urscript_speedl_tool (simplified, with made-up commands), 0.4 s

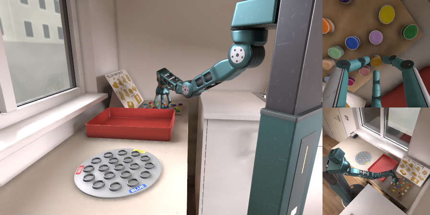R 6 379 1332, 0 100 -1, 4 -1 -100, 37, tips 0 -27 152, 23 13 153, -23 13 153. Base. Camera 1239, 0 27 96, 100 1 0

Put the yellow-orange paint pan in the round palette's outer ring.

speedl(in_tool([-0.001, -0.001, 0.026, 0.00, 0.00, 0.00]), a=5)
rq_move(191)
set_thumb([0.000, 0.000, 0.000])
set_index([0.000, 0.000, 0.000])
set_middle([0.000, 0.000, 0.000])
set_base([0.000, 0.000, 0.000])
